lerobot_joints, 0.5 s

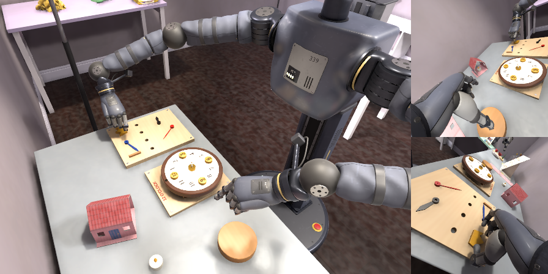R joints 76 47 -98 37 136 -80 -107, 577 -425 26, 0 0 -100, 6 100 0, 30, tips 16 16 107, 16 78 108, 6 44 74, -10 40 66, -22 38 59. L joints 93 67 -105 120 83 -31 21, 487 161 155, -1 -28 -96, -79 60 -16, 65, tips 15 7 124, 15 -102 125, 6 -44 74, -10 -40 66, -22 -39 59. Torso joints 654. Base. Camera 787 428 726, -43 -60 -68, -82 57 1
{"right_j1.pos": 75.7, "right_j2.pos": 47.4, "right_j3.pos": -97.7, "right_j4.pos": 37.2, "right_j5.pos": 136.5, "right_j6.pos": -79.5, "right_j7.pos": -107.4, "right_grip.pos": 31, "right_thumb_x.pos": 15.9, "right_thumb_y.pos": 16.2, "right_thumb_z.pos": 106.8, "right_index_x.pos": 15.8, "right_index_y.pos": 78.2, "right_index_z.pos": 107.6, "right_middle_x.pos": 6.5, "right_middle_y.pos": 43.6, "right_middle_z.pos": 73.9, "right_ring_x.pos": -10.0, "right_ring_y.pos": 40.0, "right_ring_z.pos": 66.2, "right_little_x.pos": -21.7, "right_little_y.pos": 38.5, "right_little_z.pos": 59.2, "left_j1.pos": 93.4, "left_j2.pos": 66.8, "left_j3.pos": -104.8, "left_j4.pos": 119.7, "left_j5.pos": 82.6, "left_j6.pos": -31.3, "left_j7.pos": 21.2, "left_grip.pos": 68, "left_thumb_x.pos": 15.0, "left_thumb_y.pos": 7.5, "left_thumb_z.pos": 124.4, "left_index_x.pos": 15.1, "left_index_y.pos": -101.6, "left_index_z.pos": 125.0, "left_middle_x.pos": 6.1, "left_middle_y.pos": -43.8, "left_middle_z.pos": 74.3, "left_ring_x.pos": -10.2, "left_ring_y.pos": -40.0, "left_ring_z.pos": 65.9, "left_little_x.pos": -21.7, "left_little_y.pos": -39.4, "left_little_z.pos": 59.4, "t1.pos": 654.0, "forward.pos": 0.0, "left.pos": 0.0, "turn_left.pos": 0.0}

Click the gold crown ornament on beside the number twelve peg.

{"right_j1.pos": 74.4, "right_j2.pos": 46.2, "right_j3.pos": -97.2, "right_j4.pos": 35.0, "right_j5.pos": 136.4, "right_j6.pos": -79.6, "right_j7.pos": -108.8, "right_grip.pos": 31, "right_thumb_x.pos": 15.8, "right_thumb_y.pos": 16.1, "right_thumb_z.pos": 106.4, "right_index_x.pos": 15.9, "right_index_y.pos": 78.4, "right_index_z.pos": 107.5, "right_middle_x.pos": 5.7, "right_middle_y.pos": 43.2, "right_middle_z.pos": 73.6, "right_ring_x.pos": -10.0, "right_ring_y.pos": 39.9, "right_ring_z.pos": 66.2, "right_little_x.pos": -21.2, "right_little_y.pos": 38.4, "right_little_z.pos": 59.2, "left_j1.pos": 93.4, "left_j2.pos": 66.7, "left_j3.pos": -104.8, "left_j4.pos": 119.6, "left_j5.pos": 82.7, "left_j6.pos": -31.3, "left_j7.pos": 21.2, "left_grip.pos": 68, "left_thumb_x.pos": 14.9, "left_thumb_y.pos": 7.6, "left_thumb_z.pos": 124.8, "left_index_x.pos": 15.0, "left_index_y.pos": -101.7, "left_index_z.pos": 125.0, "left_middle_x.pos": 6.1, "left_middle_y.pos": -43.8, "left_middle_z.pos": 74.2, "left_ring_x.pos": -10.2, "left_ring_y.pos": -40.0, "left_ring_z.pos": 65.8, "left_little_x.pos": -21.4, "left_little_y.pos": -39.5, "left_little_z.pos": 59.4, "t1.pos": 653.9, "forward.pos": 0.0, "left.pos": 0.0, "turn_left.pos": 0.0}
